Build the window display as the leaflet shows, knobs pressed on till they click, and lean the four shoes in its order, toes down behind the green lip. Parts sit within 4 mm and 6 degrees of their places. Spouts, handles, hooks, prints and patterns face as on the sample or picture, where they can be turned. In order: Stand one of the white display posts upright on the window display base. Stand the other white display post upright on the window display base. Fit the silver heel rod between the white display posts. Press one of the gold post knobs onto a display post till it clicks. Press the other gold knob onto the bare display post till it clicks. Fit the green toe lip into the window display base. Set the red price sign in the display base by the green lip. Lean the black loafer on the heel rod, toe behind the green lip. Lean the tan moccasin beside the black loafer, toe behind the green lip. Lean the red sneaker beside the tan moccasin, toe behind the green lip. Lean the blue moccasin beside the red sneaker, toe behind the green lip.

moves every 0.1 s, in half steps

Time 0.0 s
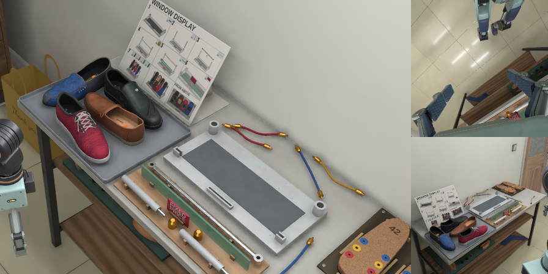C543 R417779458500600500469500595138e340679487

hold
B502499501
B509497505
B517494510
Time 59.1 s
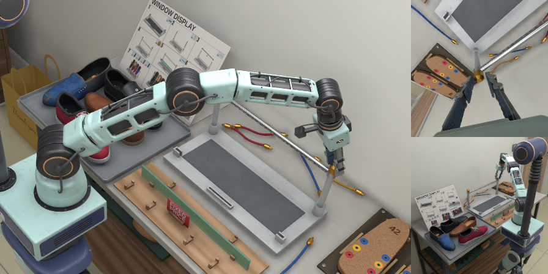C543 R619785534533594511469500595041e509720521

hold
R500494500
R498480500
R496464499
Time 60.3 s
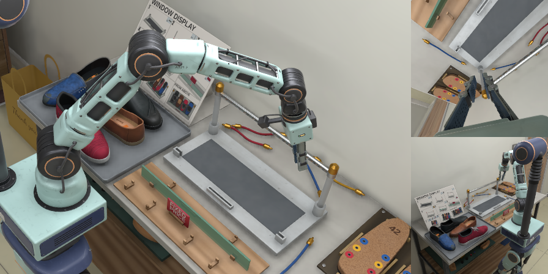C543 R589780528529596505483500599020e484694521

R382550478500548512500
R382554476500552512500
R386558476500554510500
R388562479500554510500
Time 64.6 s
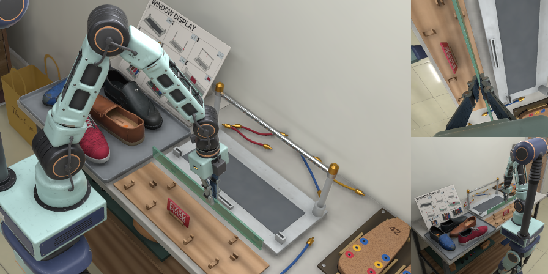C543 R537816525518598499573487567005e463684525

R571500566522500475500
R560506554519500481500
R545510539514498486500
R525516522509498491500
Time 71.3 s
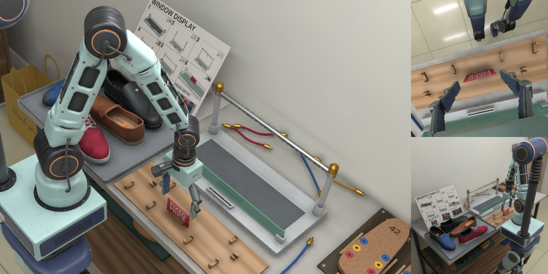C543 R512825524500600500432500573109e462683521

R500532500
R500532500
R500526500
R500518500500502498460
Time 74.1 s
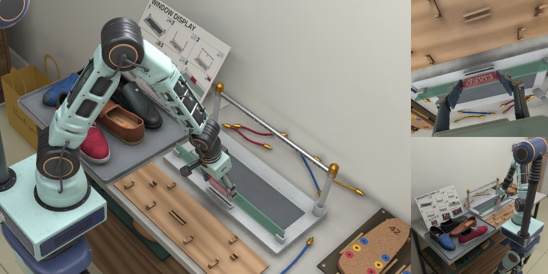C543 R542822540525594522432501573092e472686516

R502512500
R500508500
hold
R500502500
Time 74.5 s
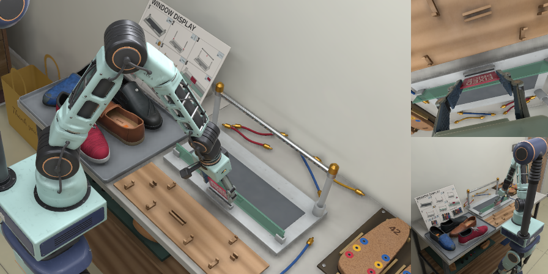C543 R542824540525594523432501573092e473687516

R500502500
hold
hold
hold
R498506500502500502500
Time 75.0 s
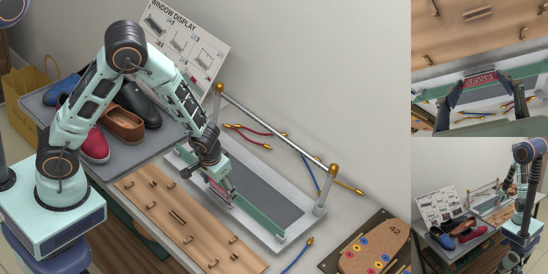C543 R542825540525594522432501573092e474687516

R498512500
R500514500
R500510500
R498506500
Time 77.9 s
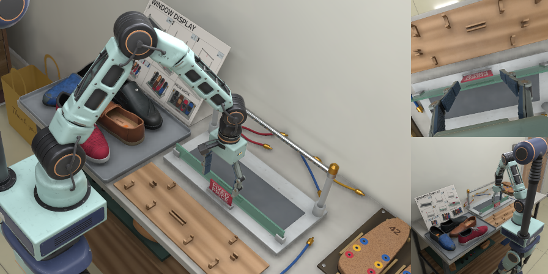C543 R543821544499600499430500572109e476693537

R459420558495476503487
R449422571493470505500
R443428580493468505500
R438430584493466505500
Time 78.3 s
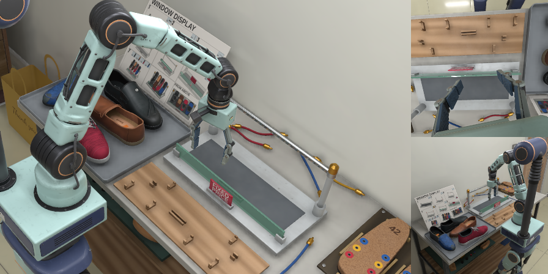C543 R531802560498600495416501554096e463687536

R438434584493464505500
R438440588493464505500
R435446591493464505500
R433452595491462505500
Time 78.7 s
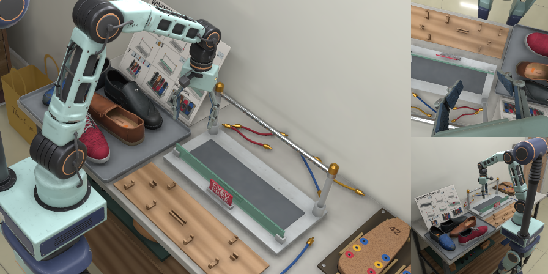C543 R519790576497599489405501532096e455685538

R433464593491460503500
R430476596492458501500
R428488598492458501500
R430500598492460501500
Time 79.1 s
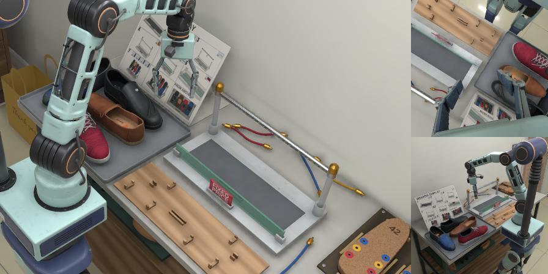C543 R502782601501598481400501497096e452687546

R430512598492460501500
R430524598492460499500e485534571
R432534597492460497500e480540574
R431542595492460497500
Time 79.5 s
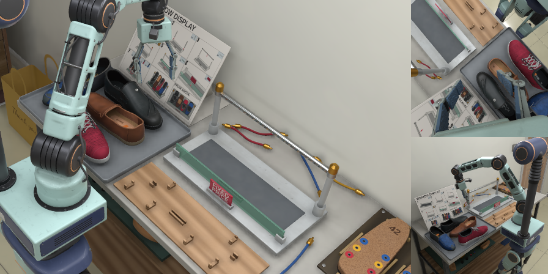C543 R487786623509596475406500466096e449695561

R435550591494462497500
R435556591494462497500
R440558584494466497500
R451556571497472495500
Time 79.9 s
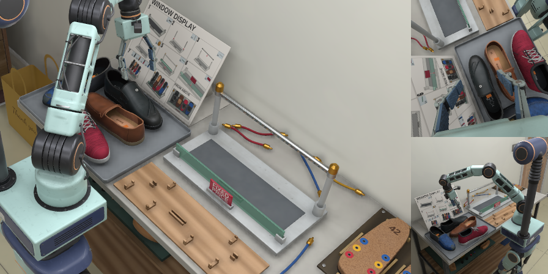C543 R473798642519595473419499441096e445708578

R463552553498478498500
R479542533500486498500
R491532517502492498500
R497518506
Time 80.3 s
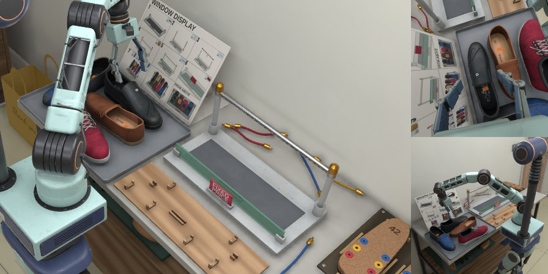C543 R467807651524594474426500432096e442717585

R500508502
R500504500
hold
hold
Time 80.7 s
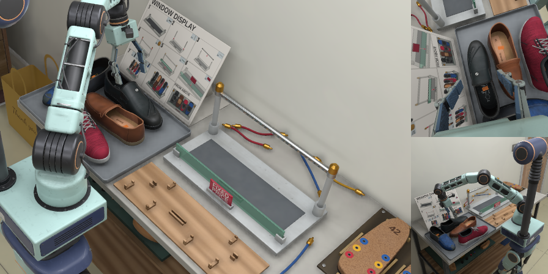C543 R467809651524594475427501432096e442717585

hold
hold
R500508500
R500516500
R500528500498498502500
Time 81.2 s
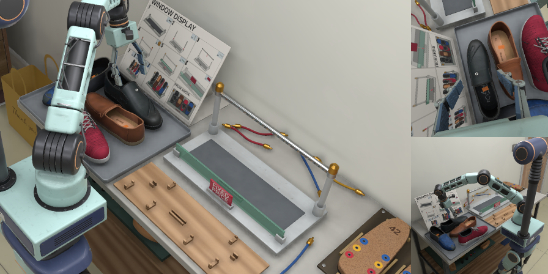C543 R467811651524594475427500432096e442717585

R500540500
R500552500
R500556500
R500556500
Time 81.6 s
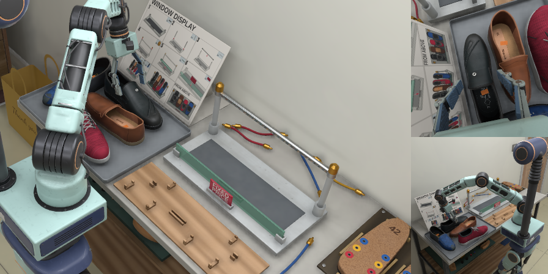C543 R467823651523594474427499431096e442722588

R502552502
R500542500
R500528500
R500516500
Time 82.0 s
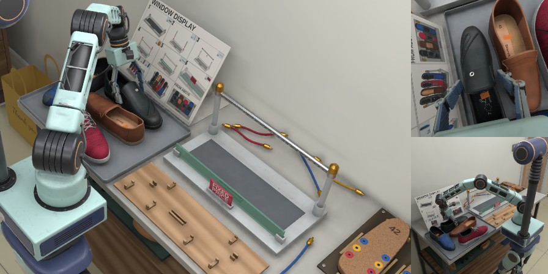C543 R467831651523594474427499431096e443726590

R500508500502500500460
R500502500502500500460
R500500500500500500460
R500502500500500500460
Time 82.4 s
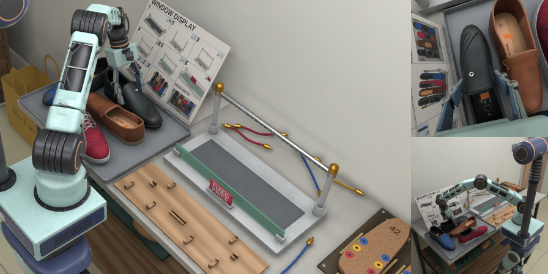C543 R467832651523594475427500431079e443726591

R500502500500500500460
R500502500500500500490
R500502500500500500490
R500502500500500500490
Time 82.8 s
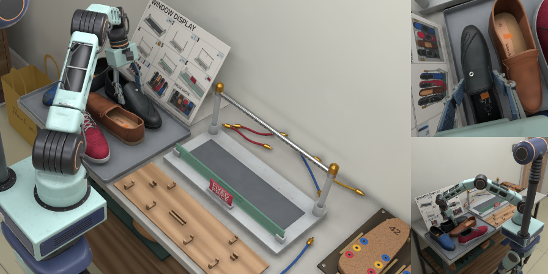C543 R467831651523594475427500431072e443726591

R500504500500500500490
R500504500500500500490
R500504500500500500490
R500504500500500500490
R500502500
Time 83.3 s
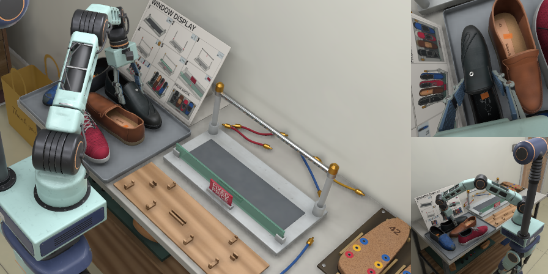C543 R467831651523594475427500431070e443727591

R500492500
R500476500
R502450500
R500430500
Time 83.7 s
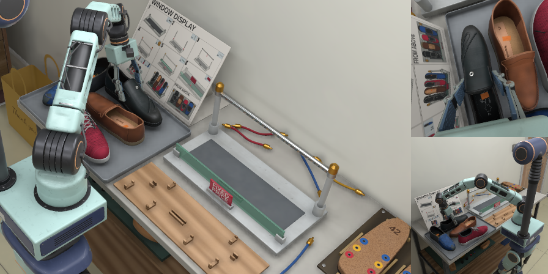C543 R467826651523594475427500431070e443724589

R502414498
R507406493502504500500
R521406481505514505500
R535414467511524508500
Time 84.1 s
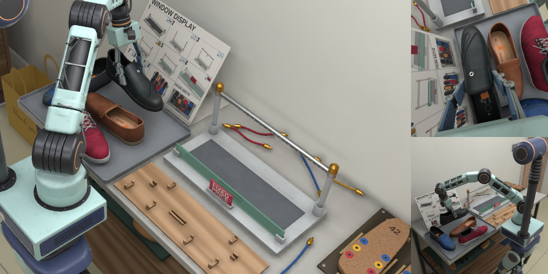C543 R469807649521595476424500435070e444714583

R554422450517534511500
R566430437520542513500
R576436429524548514500
R580442427526552512500
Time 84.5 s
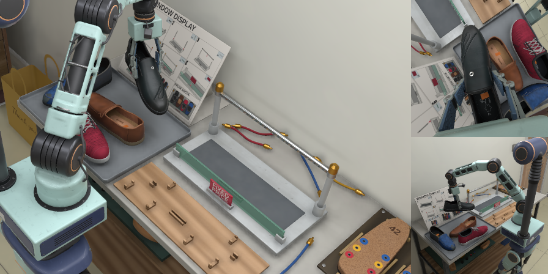C543 R483792636506599489408501461070e452697564

R582448426527554508500e508442408
R585456424528554504500
R585464422528554500500
R585472420529552498500
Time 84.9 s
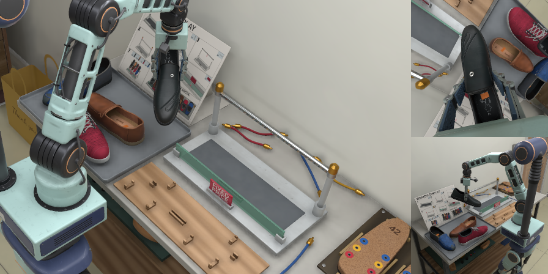C543 R499783621500600508400501497070e453686544

R589480421531554497500
R589490421531556493500
R589498421528556488500
R587504424526554486500
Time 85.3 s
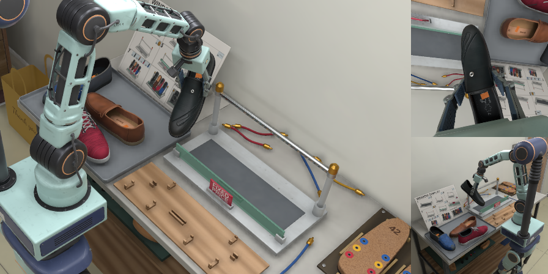C543 R521781601516593532410500544070e448680528

R581514434523548485500
R575522445518542487500
R560528465514530490500
R543528484507518493500
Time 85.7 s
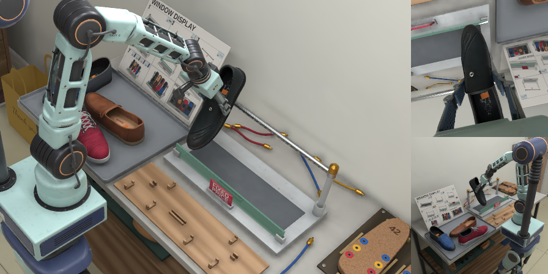C543 R537785589535585538428499569070e448680524

R525522496503510494500
R511512506
R503506505
hold
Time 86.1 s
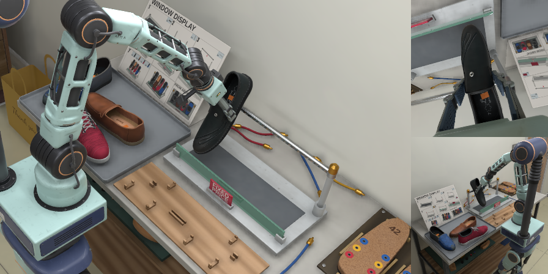C543 R541789589539584537431500573070e451681527

R500498502
R498498502502500500500
hold
R500498498
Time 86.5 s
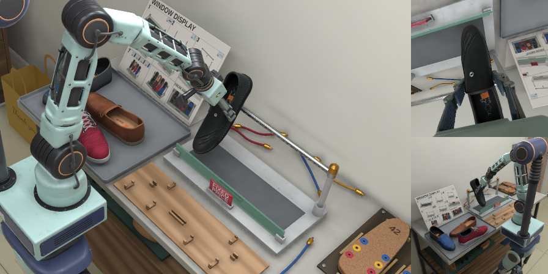C543 R541790590539584538431499573070e452681527

hold
R500498500
R500508502500502500500
R500520502500502502500
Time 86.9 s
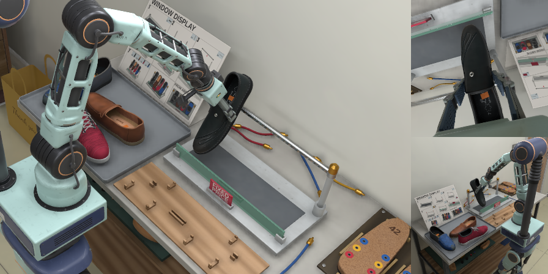C543 R541790590539584538432499573070e452681527

R498526500
R498526498
R495524495
R495520495
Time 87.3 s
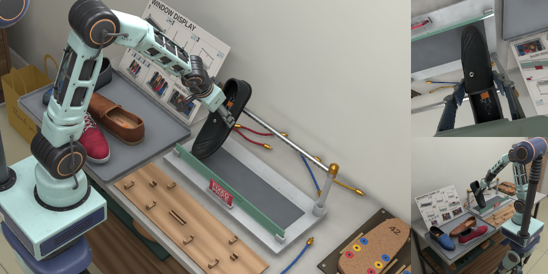C543 R541796589538585537432499573070e455682529

R493516495
R495514493
R494512497
R496510497498500502514
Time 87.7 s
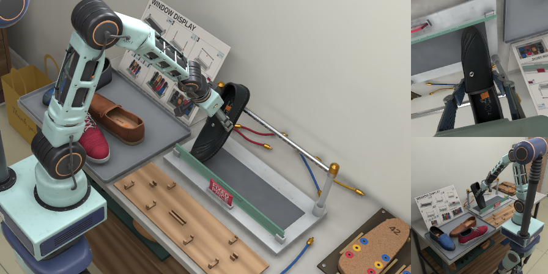C543 R540800589539584538432499573070e457682528

R498508500
hold
hold
hold
